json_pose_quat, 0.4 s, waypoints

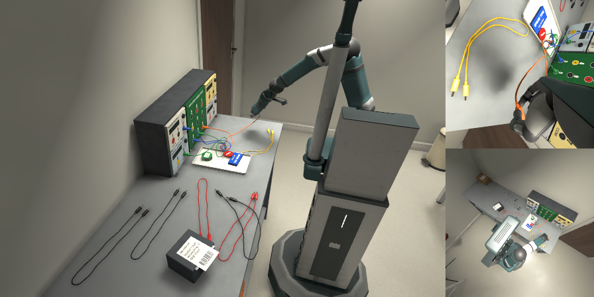R 305 491 130, 74 20 -65, -61 62 -50, 3, tips 18 34 106, 19 57 108, 7 46 62. Base. Camera -1061 271 857, 78 24 -58, 29 -96 0
{"arm": {"position": [0.305, 0.491, 0.130], "rotation": [0.410, -0.427, 0.800, -0.095], "gripper": 0.003, "thumb": [0.018, 0.034, 0.106], "index": [0.019, 0.057, 0.108], "middle": [0.007, 0.046, 0.062]}, "base": [0.000, 0.000, 0.000]}

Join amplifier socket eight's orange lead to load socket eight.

{"arm": {"position": [0.303, 0.492, 0.130], "gripper": 0.000, "thumb": [0.018, 0.038, 0.104], "index": [0.019, 0.053, 0.106]}, "base": [0.000, 0.000, 0.137]}
